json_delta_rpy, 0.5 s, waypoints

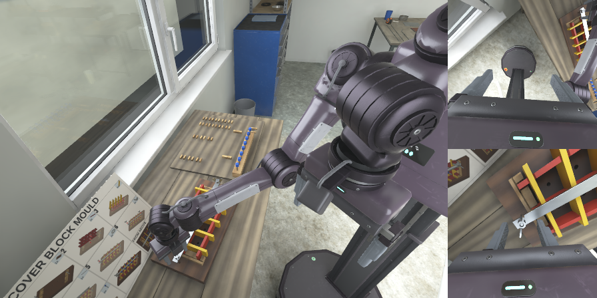R 580 -341 92, 0 -1 -100, -99 -15 0, 54. L 376 -24 520, 0 0 -100, 0 -100 0, 110. Base. Camera 602 56 854, -38 -64 -66, -84 55 -5

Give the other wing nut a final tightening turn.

{"right": {"position": {"x": 0.0, "y": 0.0, "z": 0.1}, "rotation": {"roll": 0.3, "pitch": 0.1, "yaw": 59.4}}, "left": {"position": {"x": -0.4, "y": -0.2, "z": 0.1}}, "base": {"forward": 0.1, "left": 0.1, "turn_left": 0.0}}
